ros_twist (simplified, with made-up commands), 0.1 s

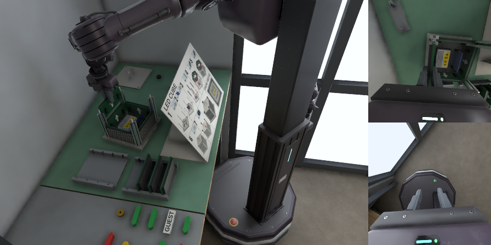R -40 -258 592, 0 0 -100, -100 0 0, 40. L 400 469 976, 0 0 -100, -86 -50 0, 11. Base. Camera -521 695 1724, 59 -37 -72, -59 -80 -8

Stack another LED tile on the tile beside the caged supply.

right_twist: {linear: {x: 0.000, y: 0.000, z: 0.000}, angular: {x: 0.00, y: 0.00, z: 0.00}}
right_gripper: {position: 0.040}
left_twist: {linear: {x: 0.001, y: -0.002, z: -0.072}, angular: {x: 0.00, y: 0.00, z: 0.00}}
left_gripper: {position: 0.000}
cmd_vel: {linear: {x: 0.000, y: 0.000}, angular: {z: 0.00}}
